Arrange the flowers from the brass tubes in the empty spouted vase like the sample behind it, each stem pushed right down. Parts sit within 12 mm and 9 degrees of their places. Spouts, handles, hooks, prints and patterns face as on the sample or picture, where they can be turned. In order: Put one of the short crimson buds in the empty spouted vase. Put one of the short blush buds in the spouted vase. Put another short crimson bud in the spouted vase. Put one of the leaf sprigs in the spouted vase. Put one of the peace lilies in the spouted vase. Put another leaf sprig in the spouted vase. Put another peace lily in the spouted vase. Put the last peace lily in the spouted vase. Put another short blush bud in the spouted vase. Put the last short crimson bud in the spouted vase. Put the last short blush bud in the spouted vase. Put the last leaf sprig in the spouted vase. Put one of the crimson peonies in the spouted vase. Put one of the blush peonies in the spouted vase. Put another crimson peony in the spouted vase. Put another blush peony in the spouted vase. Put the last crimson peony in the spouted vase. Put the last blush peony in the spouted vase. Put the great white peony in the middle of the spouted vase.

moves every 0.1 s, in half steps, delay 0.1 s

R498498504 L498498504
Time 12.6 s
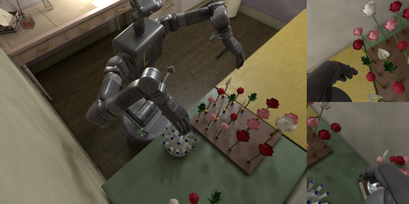C556 R516675341500600500581500441096t515488623i521606624m504606625r487607622l472604602e438678354 L593688433500600500419500559096t515512623i521394624m504394625r487393622l472396602e591668520

R498494504 L500500504
R498490504e504496500 L501500503e500498500
R500482504e504490500 L501500503e500494504
R500476504e504484502 Le499488506
R498470504e504478502 Le498486508
R498466504e503472504 Le499484506
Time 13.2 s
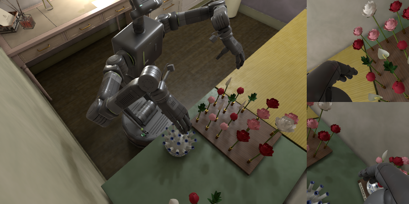C556 R516671341500600500581500441096t515488623i521606624m504606625r487607622l472604602e439675354 L593688433500600500419500559096t515512623i521394624m504394625r487393622l472396602e591666521

R500460504e501466503 Le498480508
R500456504e500460504 Le498476508
R501458503e503462504 Le499480506
R501456503e503462504 Le500480509
R501454503e503460504 Le500476509
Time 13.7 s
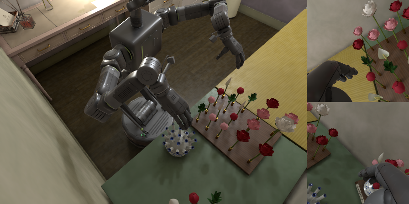C556 R516662342500600500581500441096t515488623i521606624m504606625r487607622l472604602e439667355 L593688433500600500419500559096t515512623i521394624m504394625r487393622l472396602e590662523

R499454502e501458503 Le498476508
R498456504e501462503 Le499480506
R498460504e504466502 Le500484504
R501464503e502468501 L498496504e500482504
R501470503e500470500 Le500480504
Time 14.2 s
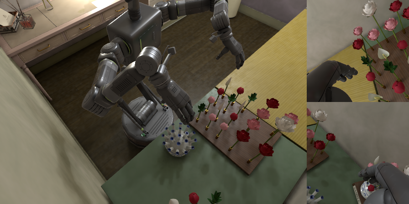C556 R516651341500600500581500441096t515488623i521606624m504606625r487607622l472604602e440655356 L593688433500600500419500559096t515512623i521394624m504394625r487393622l472396602e590656524

R501474503e497474501 Le503482504
R498480504e496480500
R498488504e500490500 L499498502
R498494504
hold
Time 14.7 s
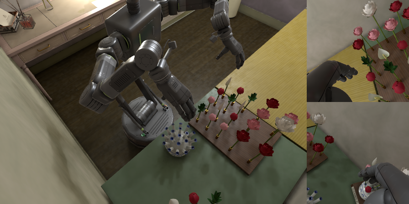C556 R516646341500600500581500441096t515488623i521606624m504606625r487607622l472604602e440651356 L594688433500600500419500559096t515512623i521394624m504394625r487393622l472396602e590653525

hold
hold
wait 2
Li501500500r500513502l500503502
Li502500500m501500500r500546492l502524507
Li502500500m502500500r502560468l506556494
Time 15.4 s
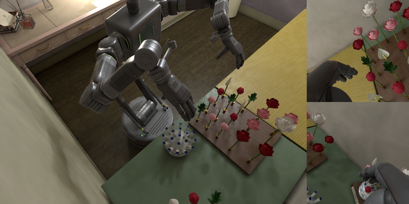C556 R516646341500600500581500441096t515488623i521606624m504606625r487607622l472604602e440651356 L593688433500600500419500559096t515512623i522395624m504394625r487403623l472398604e590653525

Lr503547450l507560465
Lr502519456l504535454
Lr501503477l501507468
Ll500499487
Lt500499500i500503501m500501500r500500498l501499495
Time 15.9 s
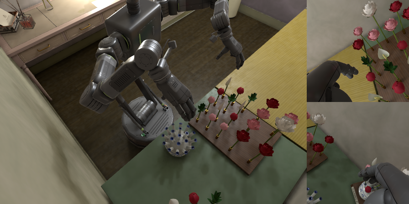C556 R516646341500600500581500441096t515488623i521606624m504606625r487607622l472604602e440651356 L593688433500600500419500559096t515512623i523394624m506394625r490460568l478461563e590653525

R497498505 L496506496498500499500t500494501i500510501m500507500r500500499
R492498507 L489520486t500489501i500514501m500512500
R484498514501500498500 L483542471495500493500t500485501i501512500m500512500
R474498521502500496500 L481562462489500486500t500487500i501511500m500512500
R462498526503500495500e482506500 L477576457487500480500t500488500i500511500m500512500e501538467
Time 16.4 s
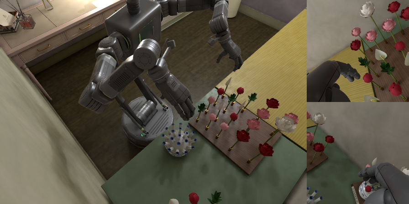C556 R515646342500600500581500441096t515488623i521606624m504606625r487607622l472604602e439651356 L592693430502600499419502559079t515501624i523409626m506405625r490460566l479461560e590655522

R454498533504500493500e453512504 L477582457486500479500t500494500i500504500m500511500e496546462
R446500540503500490500 L480574463487500482500t500494500i500504500m500505500e496544467
R438500543503502490500 L486560475490500488500t500498500i500501500m501500500e496536476
R434500547504502491500 L493534487t500489499i499507499m500504499r500500498l500500498
R434504547507500490500 L497516496t500498500i500501500m500502500r500500499l500500499
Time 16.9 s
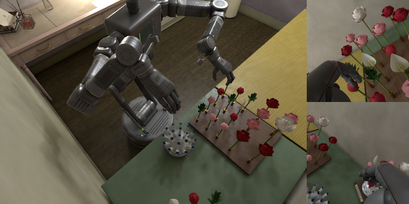C556 R504647350507600502580496440096t515488623i521606624m504606625r487607622l472604602e425654357 L588711419516598488421520558055t515488624i524419626m506418625r490460566l479461560e590665514

R436504548505500489500 L502498501r500500501
R436506546504500491500 Lr500500501l500500501
R437506545504500491500
R438508543507500490500
R439510541505500489500
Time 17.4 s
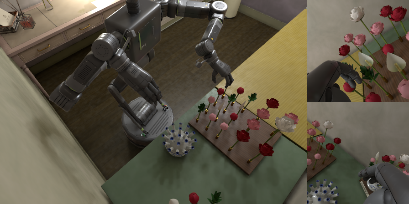C556 R486649363517598507579491440096t515488623i521606624m504606625r487607622l472604602e400658367 L587713418517598488421521558051t515486624i524420626m506420625r490460566l479461560e590666513

R439510541505500489500
R440512539504502491500e418516566
R443512538504502491500
R444514537504500491500
R444516537507500490500
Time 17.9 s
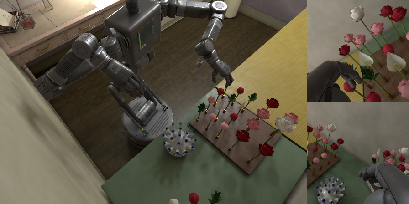C556 R471652373526596510578486438096t515488623i521606624m504606625r487607622l472604602e379662385 L587713418517598488421521558052t515486624i524420626m506420625r490460566l479461560e590667513

R445518535505500489500
R446520536504500491500
R447520534504500491500
R448520532504500491500
R449522530505500489500e481564573
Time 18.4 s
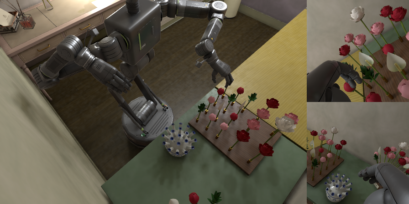C556 R458657381533593514576482438096t515488623i521606624m504606625r487607622l472604602e369671403 L587713418517598488421521558052t515486624i524420626m506420625r490460566l479461560e590667513

R449524530504500491500e498576553
R450526529504502491500e514586534
R453526528506502492500e524592519
R459524524506500492500e529582510
R464522522504500493500e530570508
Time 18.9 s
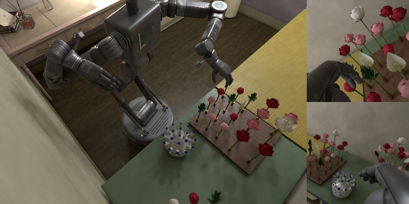C556 R445664389542589517574478436096t515488623i521606624m504606625r487607622l472604602e369691416 L587713418517598488421521558052t515486624i524420626m506420625r490460566l479461560e590667513

R471518517503500495500e526554506
R478514513502500496500e521542506
R484510510e515526505
R490506506501500498500
R496502503
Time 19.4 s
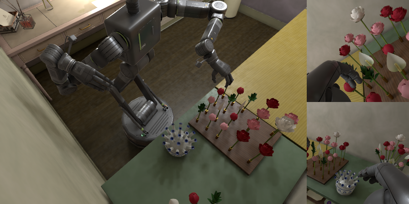C556 R437669393547586519572475435096t515488623i521606624m504606625r487607622l472604602e376706418 L587713418517598488421521558052t515486624i524420626m506420625r490460566l479461560e590666513

hold
hold
R504498502
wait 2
R505496503 L505500503
hold
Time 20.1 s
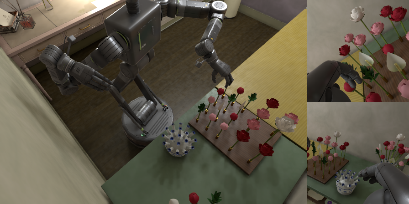C556 R437669393547586520572475435096t515488623i521606624m504606625r487607622l472604602e376706419 L587713418517598488421521558052t515486624i524420626m506420625r490460566l479461560e590666513

hold
hold
L506520496t500496500i500504500m500503500
L510540494t500495500i500505500m500505500
L511552492t500495500i500505500m500505500
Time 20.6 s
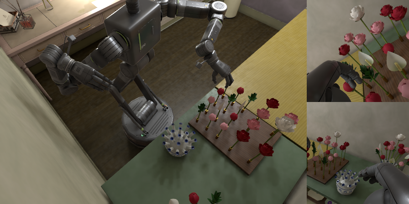C556 R437669393547586520572475435096t515488623i521606624m504606625r487607622l472604602e375706418 L588716418517598488421521558048t515484624i524422626m506421625r490460566l479461560e589667513

L510546494t500496500i500506500m500505500
L509538496t500496500i500506500m500505500
R504498502 L507526499500502500500t500496500i500506500m500505500
L504512500t500496500i500506500m500505500
Lt500496500i500506500m500505500
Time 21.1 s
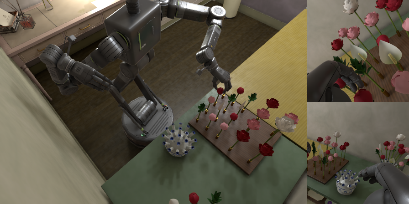C556 R437669393547586520572475435096t515488623i521606624m504606625r487607622l472604602e375706418 L590725417517598488422521558033t515478624i524431626m506429625r490460566l479461560e589673512

Lt500498499i500502499m500501499
Lt500493499i499502499m500502499r500500498l500500498
Lt501490498i499503499m500502499r500500497l501500497
Lm500503499r500500497
Li500505499m500505499r500500497l501499497
Li500506499r500500497
Lr500500497l500500498
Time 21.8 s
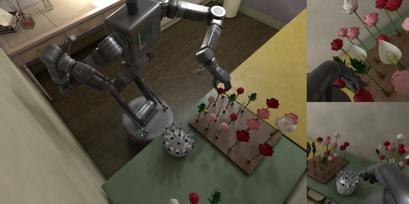C556 R437669393547586520572475435096t515488623i521606624m504606625r487607622l472604602e375706418 L589725417517598488422521558030t515476624i524432626m506431625r490460563l479460556e589674512

L503492499t501488497i499507498m500506498r500500497l500500498
L503476499t501486497m500506498l500500498e503482499
L503458499t501485497i499508498m500507498r500499497l500499498e504474502
L504446502t501486497l500499498e504468502
L495444502499500502500e502472501
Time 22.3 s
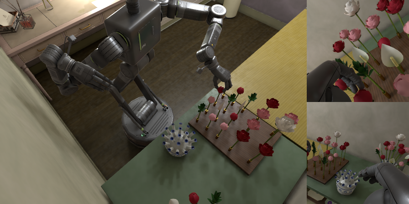C556 R437669393547586520572475435096t515488623i521606624m504606625r487607622l472604602e375706418 L589720416517598488422521558027t515475624i524434625m506432625r490459558l479459552e589669512

L478452500r499499499l500499499e500476491
L456454494497500505500e499478484
L435456487496500512500e495482470
L418450481493500519500r500498499e490484462
L411452476492500525500e489488459
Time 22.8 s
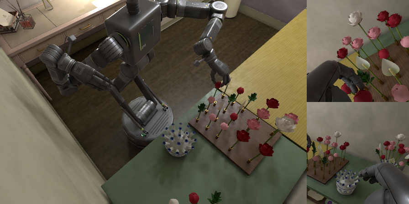C556 R437669393547586520572475435096t515488623i521606624m504606625r487607622l472604602e375706418 L581709415513598486421519558026t515475624i524435625m507433625r490459556l478458551e589665509

L415462469491500527500e488494456
L420464458490500529500t501486497i499507498m499507498e485496450
L433468446491500527500
L454476439492500525500
L483490431493500523500
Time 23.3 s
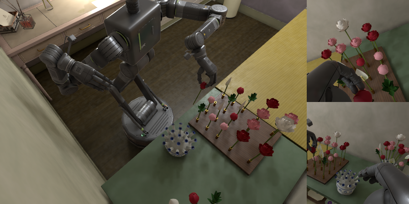C556 R437669394547586520572475435096t515488623i521606624m504606625r487607622l472604602e376706419 L557698404489597478418504557025t516474624i524435625m506434625r490457556l478458551e584663495

L511500420491500522500
L535510412490500524500
L552518410488500528500
L562524412489498526500e478526464
L565526419492498521500e472520457
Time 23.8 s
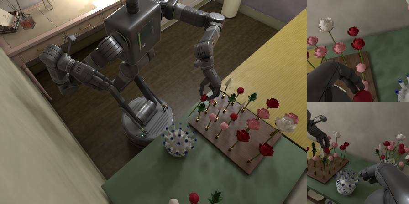C556 R437669393547586520572475435096t515488623i521606624m504606625r487607622l472604602e376706418 L561699382468590471419489557024t516474624i524435625m506434625r490457556l478458551e579670485

L559524431493500514500e472510457
L546520449e474508462
L531516469e481504475
hold
hold
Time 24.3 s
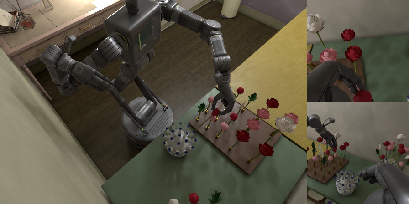C556 R437669393547586520572475435096t515488623i521606624m504606625r487607622l472604602e375706418 L572705368460586468420484558024t516474624i524436625m506434625r490457556l478458551e574671477

hold
L504498502
hold
L502500501
L499502497501500503500
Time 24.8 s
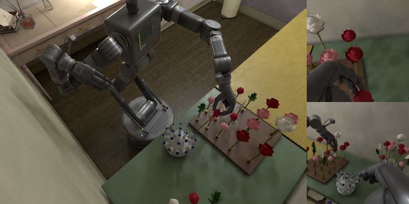C556 R437669393547586520572475435096t515488623i521606624m504606625r487607622l472604602e375706418 L572704368461586468420485557024t516474624i524436625m506434625r490457556l478458551e574671477

L497506496503502504500
L493510496
L493514496502502501500
L492516498
L490516497
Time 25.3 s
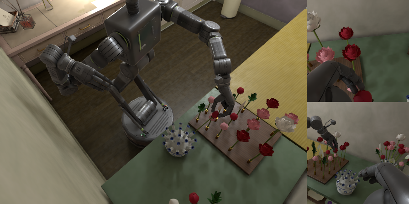C556 R437669393547586520572475435096t515488623i521606624m504606625r487607622l472604602e375706418 L571707367459586470421482558024t516474624i524436625m506434625r490457556l478458551e572672475

L487518496
L485522495
L482528496
L480530495
L480530495
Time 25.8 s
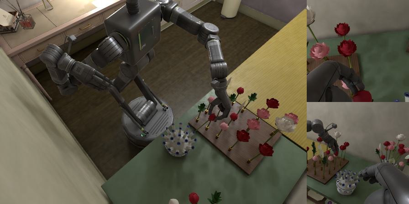C556 R437669394547586520572475435096t515488623i521606624m504606625r487607622l472604602e375706418 L567712366459586470421482558024t516473624i524436625m506434625r490457556l478458551e570676474

L483526494
L487520496e494502495
L492512498e497494496
hold
hold
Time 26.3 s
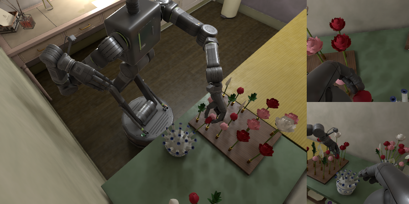C556 R437669394547586520572475435096t515488623i521606624m504606625r487607622l472604602e375706418 L564716365459586470421483558023t516473624i524436625m506434625r490457556l478458551e570676473

hold
L500502500t500490498i499505499m500505499
L504494502499498502500t500497500i500502500m500502500
L511482505t500501500i500499500m500499500
L516470513t500501500
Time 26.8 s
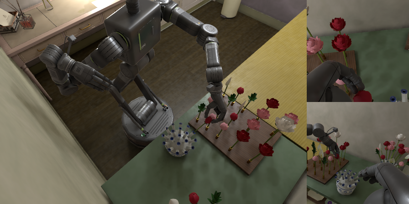C556 R437669393547586520572475435096t515488623i521606624m504606625r487607622l472604602e375706418 L564716365459586469420482558025t515474625i524436625m506434625r490457556l478458551e570676473

L524456523503500499500t500502500i500497500m500498500
L525450535506498496500t500506500i500492500m500494500r500501502l500501501
L522456545513492491500t500511500i500487500m500488500r500502506l500501503
L515468550521486488500t500510500i500488500m500489500r500501504l500501503
L509480554526482484500r500503504l501502505e505458503
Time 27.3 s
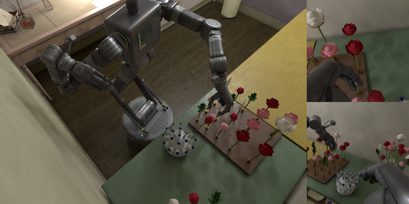C556 R437669394547586520572475435096t515488623i521606624m504606625r487607622l472604602e375706418 L569705374465590475416482552046t515484624i524423625m506423625r490459560l478459554e574669478

L507488553527480482500r500502504l500501503e502460501
L509496554525478481500l500500503e501462498
L508502555524476483500l500500502e499472497
Re500498500 L508508555522476482500r500500502
L507512553521476481500r500499502l501500501
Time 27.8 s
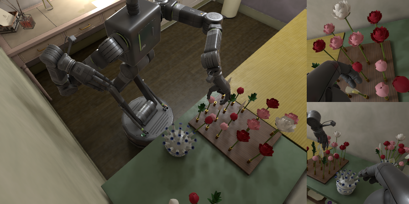C556 R437669393547586520572475435096t515488623i521606624m504606625r487607622l472604602e375706418 L572705387481598488406486532051t515486624i524420625m506420625r490461564l478461558e575662479

L507520553519474480500l501500501
L507530553516474481500
L507530548512480486500
L506532541507488490500
L505522525
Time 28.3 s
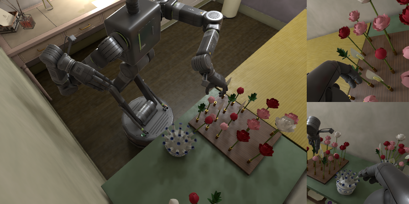C556 R437669393547586520572475435096t515488623i521606624m504606625r487607622l472604602e375706418 L574711400498600499401498512051t515486624i524420625m506420625r490460566l479461559e575660479

hold
hold
hold
hold
hold
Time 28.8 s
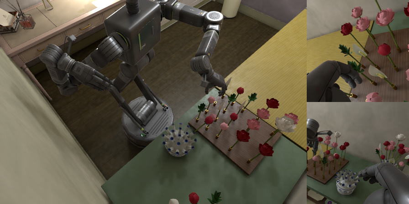C556 R437669393547586520572475435096t515488623i521606624m504606625r487607622l472604602e375706418 L574713402500600500401500511051t515486624i524420625m506420625r490460566l479461559e576661480

L502518501t500495500i500505500m500505500
L501538498
L501550498t500495500i500505500m500505500
L503546499t500496500i500505500m500505500
L502540501t500496500i500505500m500505500
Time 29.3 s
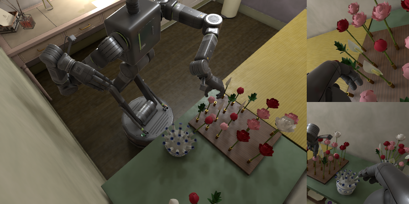C556 R437669393547586520572475435096t515488623i521606624m504606625r487607622l472604602e375706418 L574720401499600500401499511041t515481624i524426625m506426625r490460566l479461559e576665479

L502526501501500498500t500496500i500504500m500505500
L501512503t500496500i500504500m500505500
L502504501500500500500t500496500i500504500m500505500
Lt500499500i499500500m501500500
Lt500495499i499501500m500501499r500500499
Lt500490498i499503499m500503499r500500497l500500497
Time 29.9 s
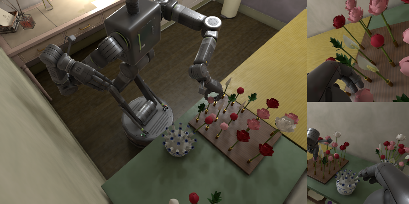C556 R437669394547586520572475435096t515488623i521606624m504606625r487607622l472604602e375706418 L574725401500600500401500511032t515478625i524431625m506432625r490460566l479461559e575669479

Lm500504499
Li500505499m500505499r500500497
Lr500500497l501499498
Lr500500497l501499498
L502492501t501488497i499505499m500506498r500500497l500499498
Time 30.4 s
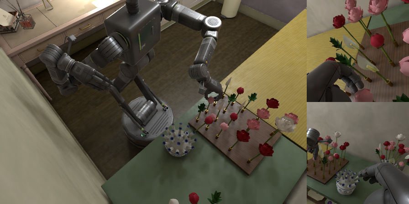C556 R437669393547586520572475435096t515488623i521606624m504606625r487607622l472604602e375706418 L574725401500600500401500511029t515476624i524432625m506433625r490460561l479460555e575669479

L502476501t501486497i499506499m500506498r500500497l500500498
L504456502t501486497m500507498l500500498
L504446502i500507499r500499498l500499498
L497444505499502502500e504466504
L485446513495504502500t501487497r500499499l500499499
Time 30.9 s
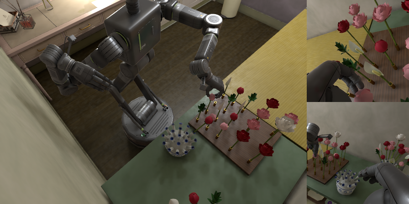C556 R437669393547586520572475435096t515488623i521606624m504606625r487607622l472604602e375706418 L574715402500600500401500511026t515474624i524433625m506434625r490459558l478459552e576663480

L471452521488508501500
L461456525481516502500i499506498r499499499l500500499
L458466526476520504500
L457474523474522503500t501490497i499505498r500499499
L454478520472522502500t501491498i499504499m499504498r500498499
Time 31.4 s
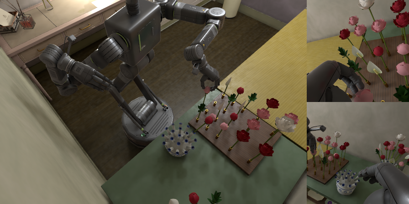C556 R437669394547586520572475435096t515488623i521606624m504606625r487607622l472604602e375706417 L564705407497599483403502525025t515474624i524434625m506434625r490458556l478458551e582661489

L450482515473522500500t501492498i499503499
L448484510473522500500m500504499e512508526
L449490504473522500500e508506520
L448494496472522497500
L449500490472520497500
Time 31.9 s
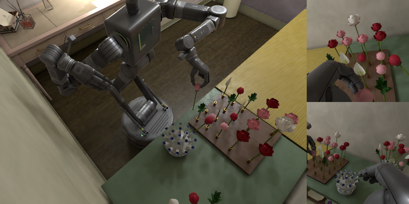C556 R437669394548586520572475435096t515488623i521606624m504606625r487607622l472604602e375706418 L550702408493592461410511542025t516474624i523433625m506434625r490457556l478458551e585663495

L448504483470520496500
L449508477471520495500
L453512474476516495500
L460514473484510496500
L473512478e487512473
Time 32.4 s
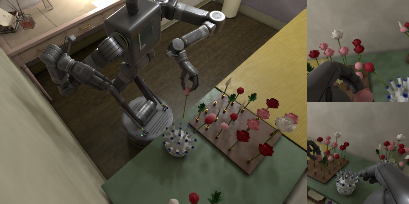C556 R437669394547586520572475435096t515488623i521606624m504606625r487607622l472604602e375706418 L537703401489582443417524551025t516474624i523433625m506434625r490457556l478458551e583671492

L488508487
hold
hold
hold
L502500501497502501500
